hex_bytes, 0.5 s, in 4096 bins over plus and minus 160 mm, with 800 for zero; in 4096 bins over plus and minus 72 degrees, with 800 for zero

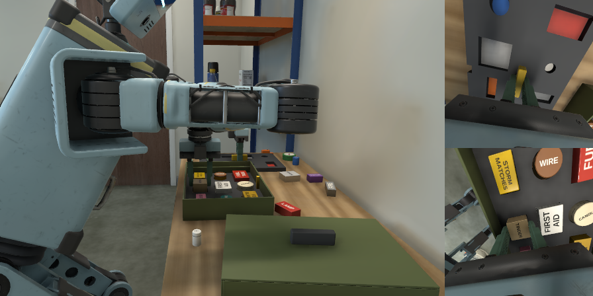R -60 299 840, 0 100 0, 100 0 9, 39. L 69 313 1159, 0 100 0, 9 0 -100, 14. Base. Camera 341, 0 23 97, 100 -1 0

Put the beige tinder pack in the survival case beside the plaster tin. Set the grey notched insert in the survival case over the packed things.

80480587C800800800A9B800800800800800800FF5800800800
